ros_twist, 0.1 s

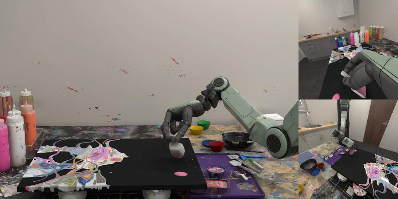R 665 36 181, -24 66 -71, 94 35 0, 10, tips 20 41 148, 31 70 150, 8 70 150, -14 51 67. Camera -254 1140 672, 66 -71 -24, -73 -68 0

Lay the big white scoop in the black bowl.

twist: {linear: {x: 0.030, y: -0.064, z: 0.034}, angular: {x: 0.63, y: 0.25, z: -0.01}}
gripper: {position: 0.000}
thumb: {thumb_x: 0.000, thumb_y: 0.000, thumb_z: 0.000}
index: {index_x: 0.000, index_y: 0.000, index_z: 0.000}
middle: {middle_x: 0.000, middle_y: 0.000, middle_z: 0.000}
ring: {ring_x: 0.000, ring_y: 0.000, ring_z: 0.000}
